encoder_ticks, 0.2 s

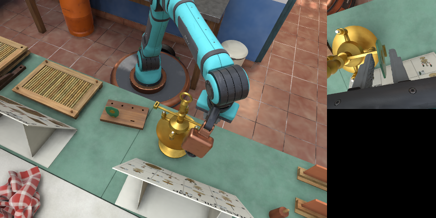R joints -35 18 69 9 103 42, 644 450 282, -24 3 -97, 11 99 0, 27. Camera 1095 395 890, -56 -14 -81, -34 94 8
1651,2253,2835,2156,3222,2531,27

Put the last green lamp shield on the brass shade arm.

1663,2266,2777,2153,3261,2537,30
